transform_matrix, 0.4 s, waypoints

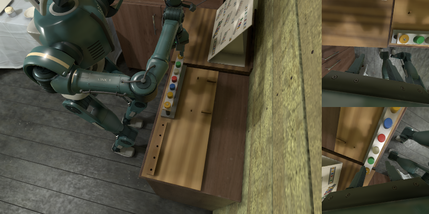R 395 103 183, 0 0 -100, -80 -60 0, 55. L 356 268 180, 0 0 -100, -19 -98 0, 60. Base. Camera 543 -555 917, -18 46 -87, 97 24 -7
right matrix: 0.604 -0.797 0.004 0.395 -0.797 -0.604 0.001 0.103 0.002 -0.004 -1.000 0.183; gripper: 0.055
left matrix: 0.982 -0.189 0.002 0.356 -0.189 -0.982 0.001 0.268 0.001 -0.001 -1.000 0.180; gripper: 0.060
base: 0.000 0.000 0.000

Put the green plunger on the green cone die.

right matrix: 0.604 -0.797 0.002 0.368 -0.797 -0.604 -0.001 0.068 0.002 -0.001 -1.000 0.223; gripper: 0.070
left matrix: 0.982 -0.189 0.002 0.356 -0.189 -0.982 0.001 0.268 0.001 -0.002 -1.000 0.180
